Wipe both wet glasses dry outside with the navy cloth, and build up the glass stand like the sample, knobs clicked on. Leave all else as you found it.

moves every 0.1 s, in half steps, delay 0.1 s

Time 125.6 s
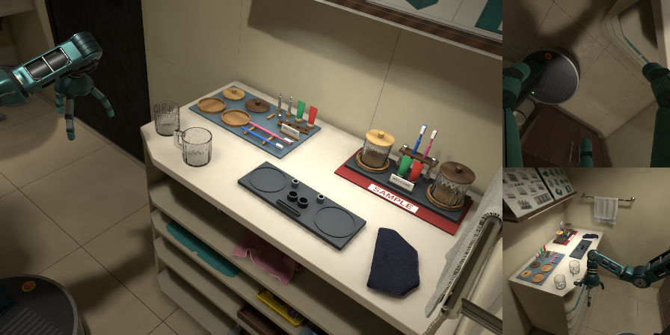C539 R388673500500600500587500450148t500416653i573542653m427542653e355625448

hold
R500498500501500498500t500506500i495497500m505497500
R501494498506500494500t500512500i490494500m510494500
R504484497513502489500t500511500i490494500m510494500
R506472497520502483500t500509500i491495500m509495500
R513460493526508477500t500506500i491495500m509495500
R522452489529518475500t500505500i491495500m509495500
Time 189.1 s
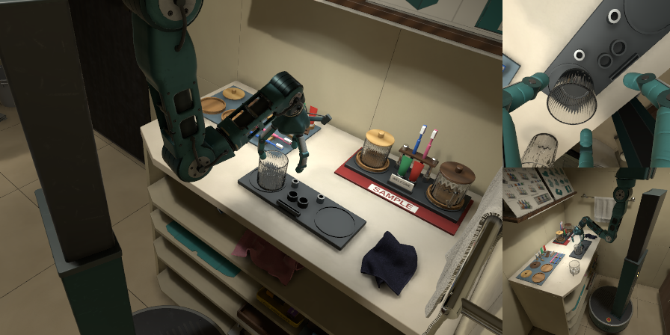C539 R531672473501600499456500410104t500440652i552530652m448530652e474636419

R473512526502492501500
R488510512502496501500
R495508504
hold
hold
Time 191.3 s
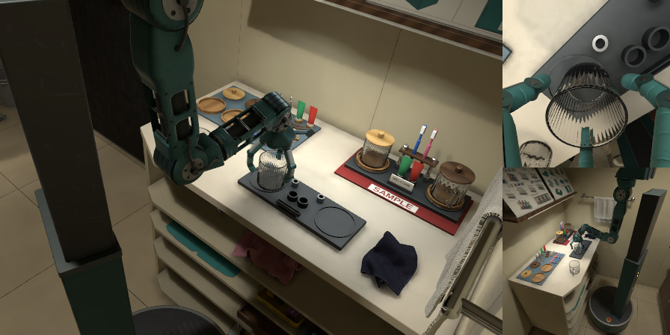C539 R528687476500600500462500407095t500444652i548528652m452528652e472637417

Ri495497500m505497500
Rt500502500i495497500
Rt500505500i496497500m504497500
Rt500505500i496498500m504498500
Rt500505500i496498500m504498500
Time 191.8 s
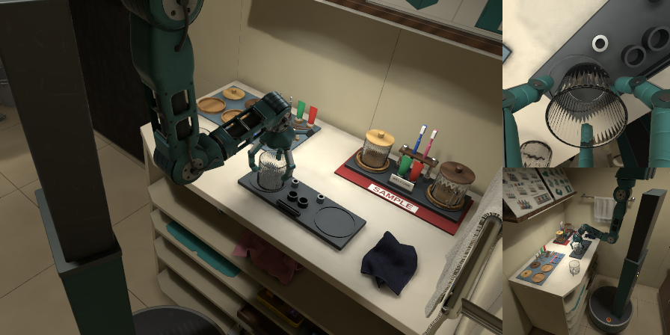C539 R528687476500600500462500407083t500448652i542524652m457525652e472637417

Rt500505500i500500501m499500500
Rt500505500i501500500
Rt500505500
Rt500502500i496498499m504498500
Rt500508499i487493498m513493498
Rt500514497i480488495m521488495
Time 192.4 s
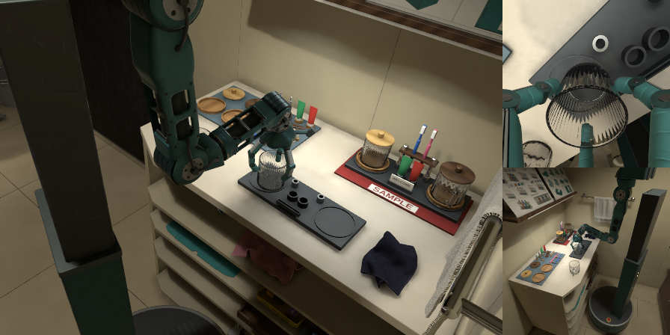C539 R528687476500600500462500407079t500454652i542524652m458525652e472637417

Rt500517496i478487494m522487494
R500496500
R500492500
R503482507
R507472520502498497500
R503468549505492496500
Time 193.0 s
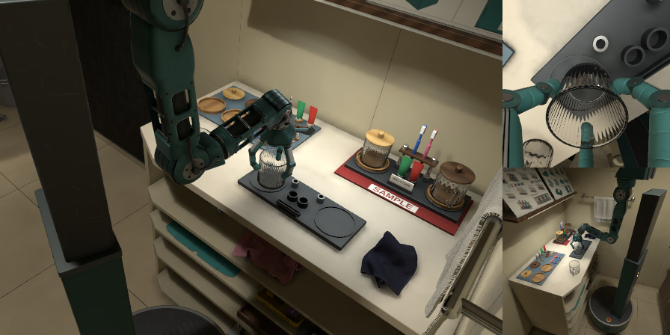C539 R529684477500600501463501407076t500455652i540523652m459524652e473637418

R492474584505484496500
R476482607504480498500
R459488615504478498500
R443492610503476499500
R430494605503476499500
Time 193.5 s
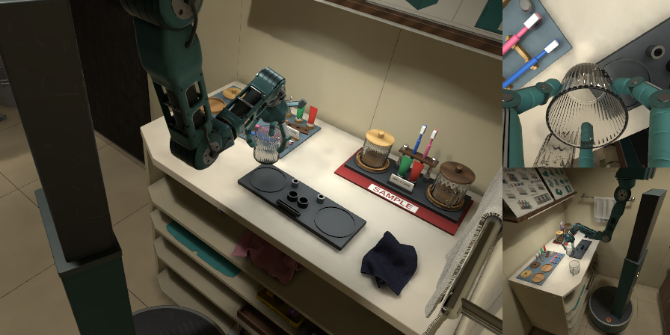C539 R521680503503600504479504402076t500455652i540523652m459524652e479634430

R421496597503476499500
R412496587502476501500
R405498581502476501500
R400500573502476501500
R394502564501476503500
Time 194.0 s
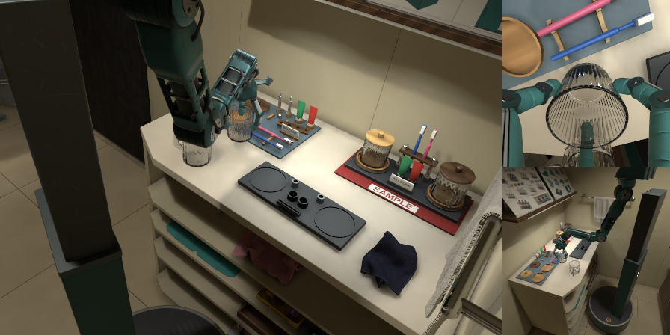C539 R498679526502600505501505400076t500455652i540523652m459524652e477631443

R389502557499478502500
R385502548499478502500
R381504538499478502500
R380506528499478502500
R378508520497478501500
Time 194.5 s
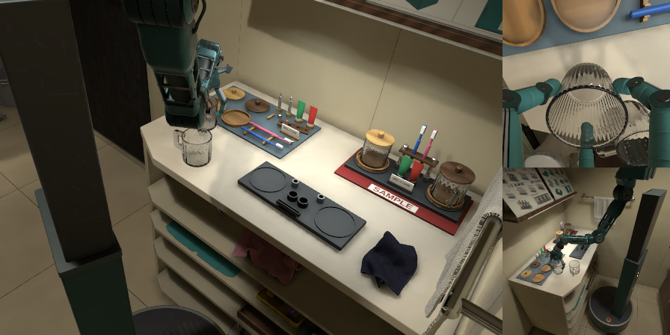C539 R468681538500600503521503402076t500455652i540523652m459524652e469627453

R389510510497480501500
R408510501497482501500
R437512492497488501500
R462510489497494501500
R483510490
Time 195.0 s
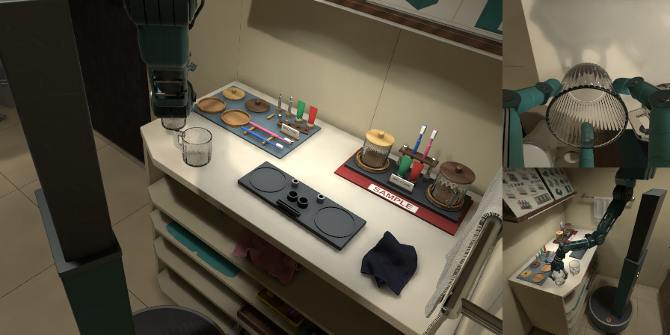C539 R447684538500600500534500406076t500455652i540523652m459524652e461625456

R494508494499498502500i479487495m521486495
R499506497
Ri479487495m521486495
Ri479487495m521486495
Ri479487495m521486495
Ri479487495m521486495
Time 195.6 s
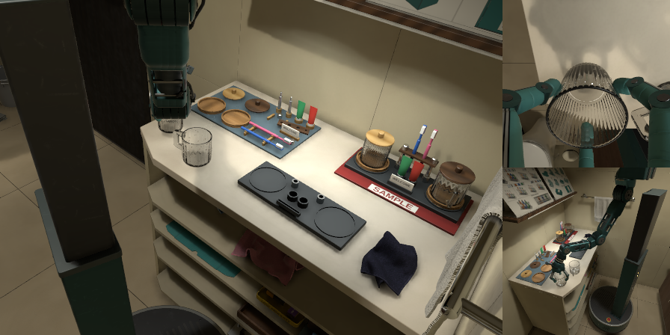C539 R446686538500600500535500406076t500455652i540523652m459524652e461625456

Ri479487495m521486495
Ri479487495m521486495
R502500501i479487495m521486495
R503504502i479487495m521486495
R503506502i479487495m521486495
R502508501i479487495m521486495
R500508500i479487495m521486495
R498508499i479487495m521486495
